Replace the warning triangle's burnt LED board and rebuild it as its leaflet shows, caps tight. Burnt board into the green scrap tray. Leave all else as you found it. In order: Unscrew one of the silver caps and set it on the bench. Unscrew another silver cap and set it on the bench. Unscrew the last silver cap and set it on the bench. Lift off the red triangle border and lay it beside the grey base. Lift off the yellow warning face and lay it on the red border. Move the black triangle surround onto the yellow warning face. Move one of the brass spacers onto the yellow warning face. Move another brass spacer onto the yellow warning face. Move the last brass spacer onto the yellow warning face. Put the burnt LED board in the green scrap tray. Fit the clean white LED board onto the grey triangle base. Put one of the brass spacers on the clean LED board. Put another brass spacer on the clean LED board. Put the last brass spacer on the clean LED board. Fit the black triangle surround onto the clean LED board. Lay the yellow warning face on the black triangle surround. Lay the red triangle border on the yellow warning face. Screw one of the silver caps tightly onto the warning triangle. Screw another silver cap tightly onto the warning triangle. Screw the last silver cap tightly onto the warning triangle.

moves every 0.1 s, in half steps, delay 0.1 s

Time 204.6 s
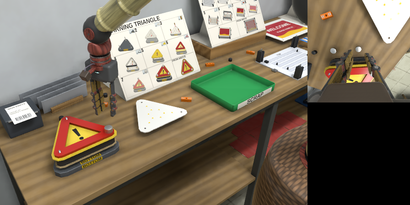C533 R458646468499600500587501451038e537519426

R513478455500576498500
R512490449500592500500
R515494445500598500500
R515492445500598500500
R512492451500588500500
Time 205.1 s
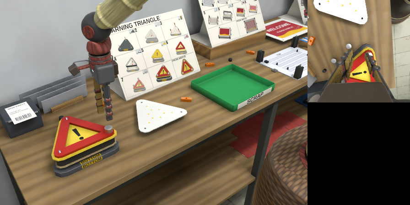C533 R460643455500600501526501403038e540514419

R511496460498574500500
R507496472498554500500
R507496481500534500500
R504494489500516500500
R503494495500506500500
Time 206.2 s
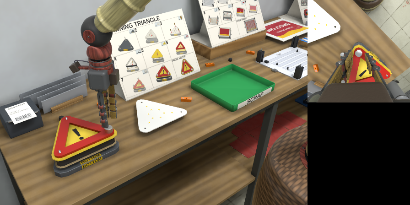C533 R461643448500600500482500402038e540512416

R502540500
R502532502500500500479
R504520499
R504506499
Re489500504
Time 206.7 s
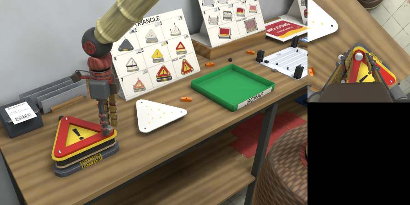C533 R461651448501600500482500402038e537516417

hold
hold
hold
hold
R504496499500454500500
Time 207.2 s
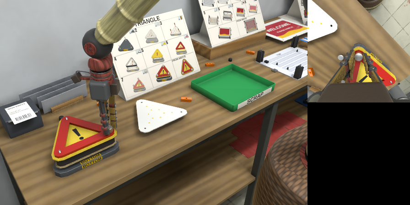C533 R461651448500600500482500402024e537516417

R504496499500408500504
R502496500500386500500
R502496502500384502500
R502496502498384502500
R502496502498384500500
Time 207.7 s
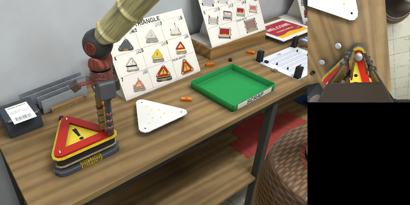C533 R461651448500600500561500421024e537516417

R502496502500384500500
R502496500500384502500
R502496500500384502500
R500496500500384502500
R500496500500384502500
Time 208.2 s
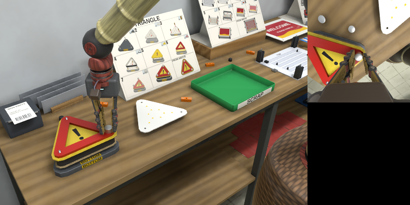C533 R462651448501600500599499514024e537516417

R500496500498384502500
R500496500498384502500
R500496500498384502500
R500496500498384502500
R500496500498386502500
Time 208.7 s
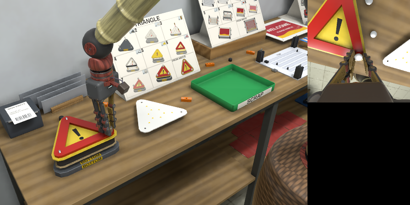C533 R462651448501600500537499593024e537516417

R500496500498386502500
R502496498498384500500
R502496498498384500500
R502496498498384500500
R502496498498384500500
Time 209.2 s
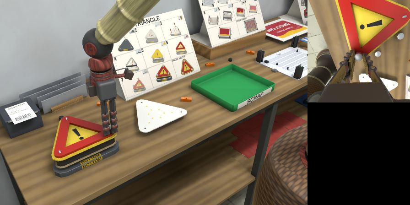C533 R461651448500600501439499579024e537516417

R502496498498384500500
R502496498498384500500
R502496498498384498500
R502496498498384498500
R504496497498386500510
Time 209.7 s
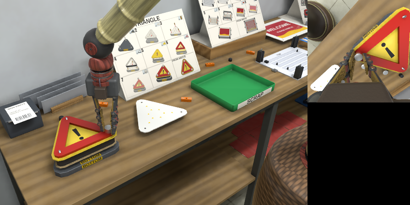C533 R461651448500600500401500486024e537516417

R504496499500386500509
R504496499500400500500
R504496499500476500500
R502496500500562500500
R502496500500606500500
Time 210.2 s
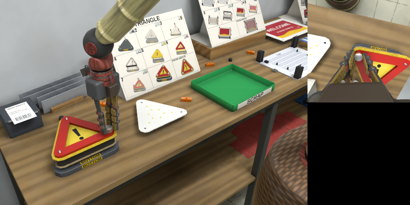C533 R461651448500600500427500432028e538516417

R502496500500616500500
R504496499500616498500
R504496499500616498500
R502496500502616500500
R502496500502616500500
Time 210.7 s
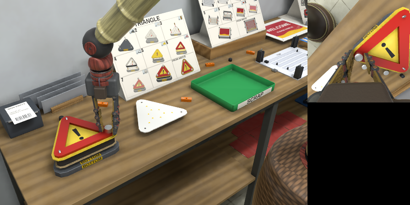C533 R461651448500600500404500529033e537516417

R502496500500616500500
R504496499500616500500
R504496499500614500500
R504496499502614500500
R502496500502616500500
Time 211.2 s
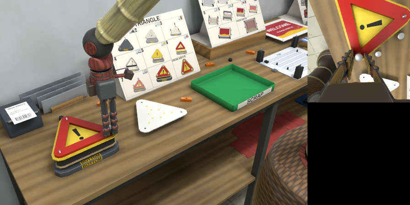C533 R461651448500600500477500597033e538516417

R502496500500616500500
R502496500500616500500
R504496501500616500500
R504496499500616500500
R504496499500616500500
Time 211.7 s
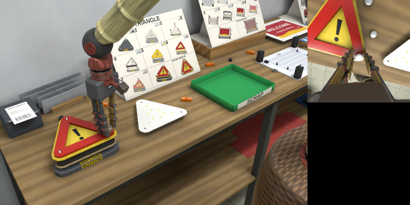C533 R461651448500600500573500568033e538516417

R502496500500616500500
R502496500500614500500
R502498500500614500500
R504498499502616500500
R504496499502616500500
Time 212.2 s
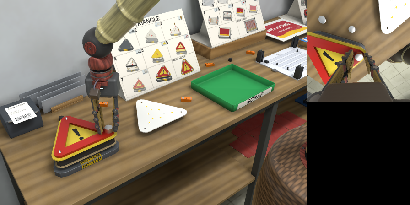C533 R461651448500600500596500471033e537516417

R504496497500616500500
R502496500500616500500
R502496500500616500484
R502496500502614500500
R504496499502608500500
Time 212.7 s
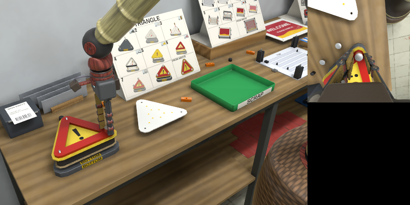C533 R461651448500600500523500403033e537516417

R504496499500570500500
hold
hold
R502496500
Re488500502
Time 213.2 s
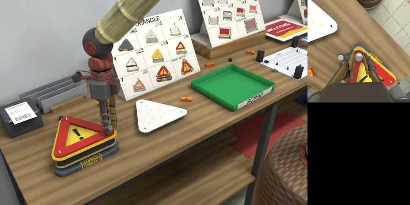C533 R461651448500600500482500402024e537516417

hold
R502496500500500500504
hold
hold
R502496500500454502500
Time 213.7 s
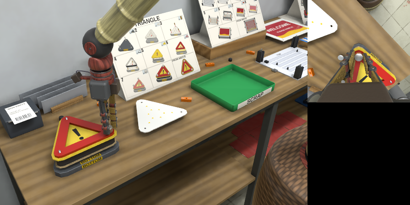C533 R461651448500600500482500402024e537516417

R502496500500408502500
R502496500500386500500
R502496500500384500500
R502496500500384502500
R502496500498384502500
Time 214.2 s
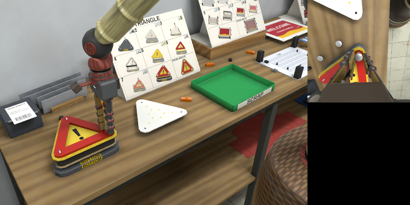C533 R461651448500600500569500428024e537516417

R502496500498384500500
R502496500500384500500
R502496500500384500500
R502496500500384500500
R502496500498384500500
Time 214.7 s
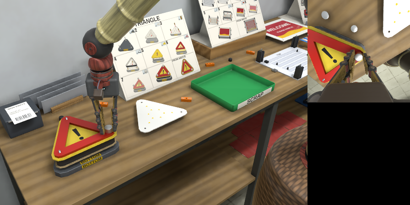C533 R461651448500600500597500524024e537516417

R502496500498386500500
R502496500498386500500
R502496498500384502500
R502496498498384502500
R502496498498384502500
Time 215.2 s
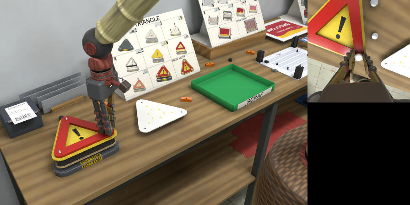C533 R461651448500600500528500596024e537516417

R502496500498384500500
R502496498498384500500
R502496498498384500500
R502496498498384500500
R502496498498384500500
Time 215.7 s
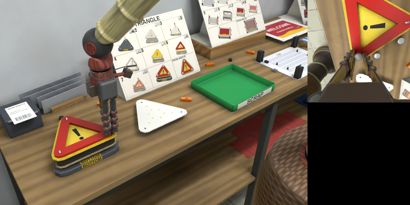C533 R461651448500600501431500572024e537516417

R502496498498384500500
R502496500498386500500
R504496499498386500500
R504496499498384500500
R504496499498384500510
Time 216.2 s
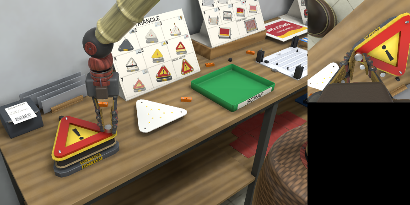C533 R461651448500600500401500487024e537516417

R504496499498384500509
R504496499500400500500
R504496499500476500500
R504496499500562500500
R502496500500608500500
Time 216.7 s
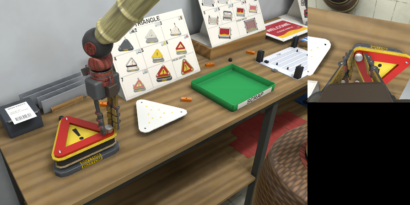C533 R462651448500600500420500439033e537516417

R502496500500616500500
R502496500500616500500
R502496500502616500500
R502496500502616500500
R502496500502614500500
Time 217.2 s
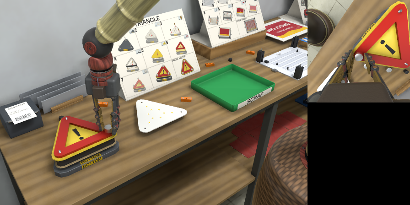C533 R461651448500600500408500539033e537516417

R504496499500616500500
R504496499500616500500
R504496499500616500500
R502496500502614500500
R502496500502616500500
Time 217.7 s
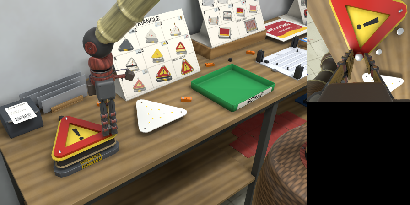C533 R461651448500600500477500597033e538516417

R502496500500616500500
R504496499500616500500
R504496499500616500500
R504496499500614500500
R502496500500614500500
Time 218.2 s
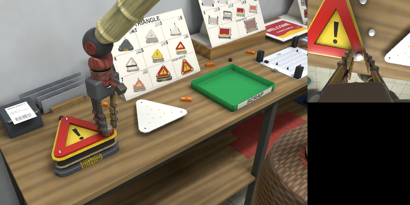C533 R461651448500600500573500568033e538516417

R502496500500616500500
R502496500502616500500
R504496499502616500500
R504496499500616500500
R504496499500616500500
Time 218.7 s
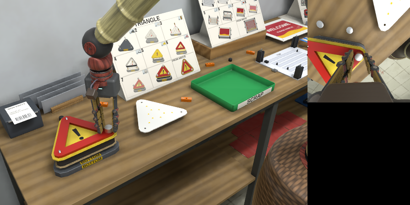C533 R461651448500600500596500471033e537516417

R502496500500616500500
R502498500502614500500
R502498500502614500484
R504496497500616500500
R504496499500608502500
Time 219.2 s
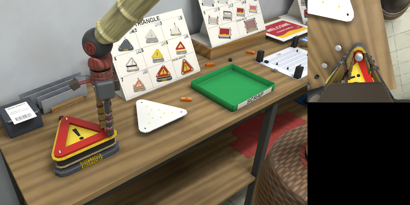C533 R461651448500600500513500401033e537516417

R504496499500570500500
hold
R502496500500504500500
R502496500
hold
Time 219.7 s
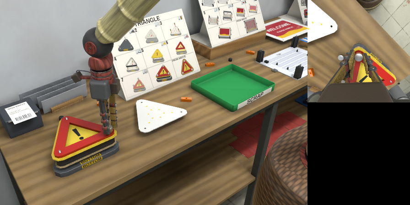C533 R462651448500600499481500402024e538516417

hold
R502496500502500500504
R502496500502492500500
R502496500500454502500
R502496500500410502500
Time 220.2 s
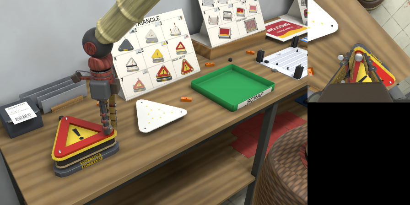C533 R462651448500600500494500400024e538516417

R502496500500388502500
R502496500498386500500
R502496500498384500500
R502496500498384500500
R502496498498384500500
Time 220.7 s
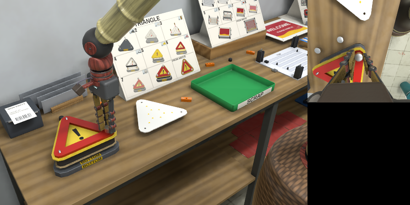C533 R462651448500600500583500444024e538516417

R502496498498384500500
R502496498498384500500
R502496498498386500500
R502496498498386500500
R502496498498384500500
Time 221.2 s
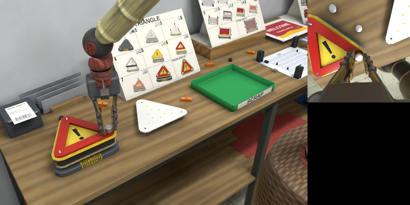C533 R461651448500600501590500543024e538516417

R502496498498384500500
R504496497498384500500
R504496497498384500500
R504496497498384500500
R504496497498384500500
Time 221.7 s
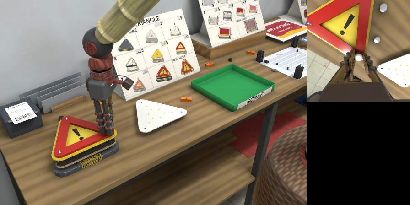C533 R461651448500600501507499600024e538516417

R504496499498384500500
R504496499498384500500
R504496499498384498500
R504496499500384498500
R504496499500386500500
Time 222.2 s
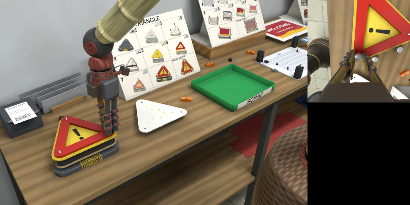C533 R461651448500600500417500556024e538516417

R504496499500386500500
R504496499500384500500
R502496500498384500500
R502496500498384500510
R502496500500384500509
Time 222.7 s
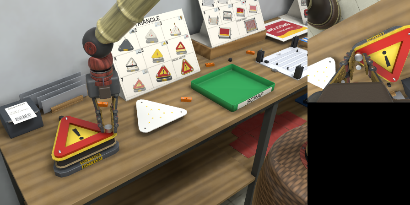C533 R461651448500600500406500466024e538516417

R502496500500398502500
R502496500500476502500
R502496500500562500500
R504496499500608500500
R502496500500616500500
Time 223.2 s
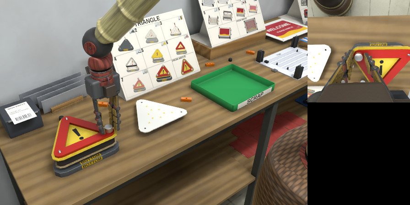C533 R461651448500600500410500457033e538516417

R504496499502616500500
R504496499502616500500
R502496500500616500500
R502496500500616500500
R502496502500616500500
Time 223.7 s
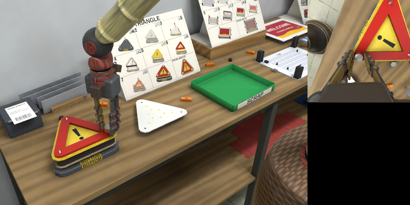C533 R461651448500600500418500557033e538516417

R504496499502616500500
R504496499502616500500
R504496497500614500500
R502496500500614500500
R502496502500616500500
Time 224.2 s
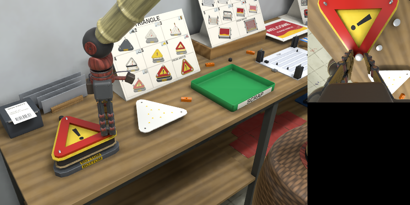C533 R461651448500600500508500600033e538516417

R502496500500616500500
R504496499500616500484
R504496499500616500500
R504496499500608500500
R502496500500568500500
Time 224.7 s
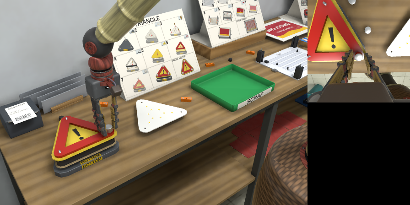C533 R461651448500600500585500552033e538516417

R502496500500526500500
hold
hold
hold
hold
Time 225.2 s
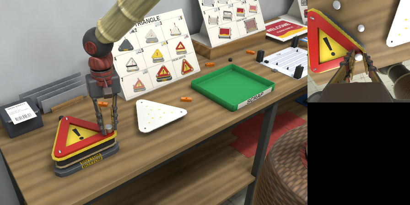C533 R462651448500600500594500533024e538516417

R502496500500454502504
R502496500500408502500
R502496500500386500500
R502496500498384500500
R502496498498384502500
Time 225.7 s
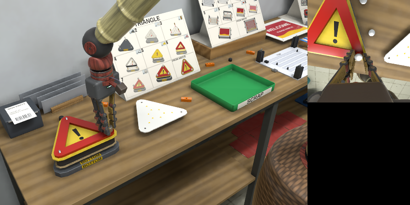C533 R461651448501600500547500588024e538516417

R502496498498384502500
R502496498498384500500
R502496498498384500500
R502496498498384500500
R502496498498384500500
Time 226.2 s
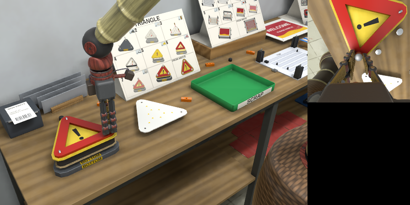C533 R461651448500600501447500585024e538516417

R504496497498386500500
R504496499498386500500
R504496499498384500500
R504496499498384500500
R504496499498384502500
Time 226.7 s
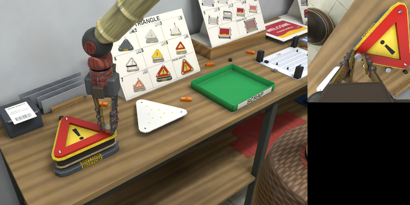C533 R461651448500600500400500497024e538516417

R504494499500384502500
R504494499500384502500
R502494500500392500500
R502496500500432500500
R502496500500474500500
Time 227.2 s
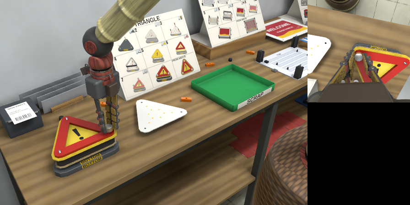C533 R461650448500600500442500419024e538516417

hold
hold
R504478499500502500500
R503464504500506500500
R500460514500526500500
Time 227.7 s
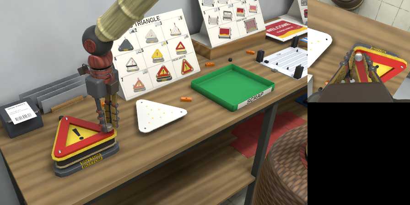C533 R461647448500600500442500419024e539514416

R500470526500552500500
R495482541500578500500
R495492552500596500500
R493498556500606500500
R493496556502608500500
